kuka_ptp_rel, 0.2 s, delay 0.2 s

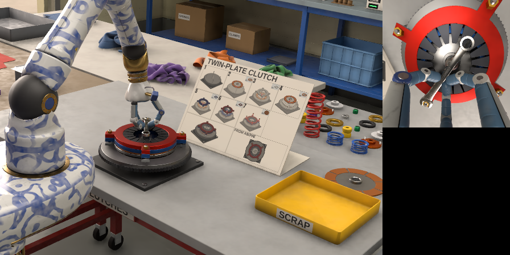R joints -7 38 12 102 -25 45 -100, 518 91 109, 3 -17 -98, -72 68 -14, 8, tips 0 -20 133, 7 4 132, -7 4 132. Torso joints 594. Base. Camera -721 -1141 822, 71 60 -37, 66 -75 6

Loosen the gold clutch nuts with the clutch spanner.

PTP_REL {A1 -0.19, A2 -0.28, A3 -0.16, A4 0.54, A5 -0.34, A6 -0.44, A7 0.23}
GRIP(23.5)
SET_thumb({thumb_x 0.0, thumb_y -5.0, thumb_z 1.1})
SET_index({index_x 13.1, index_y 7.0, index_z 2.0})
SET_middle({middle_x -12.0, middle_y 8.0, middle_z 2.0})
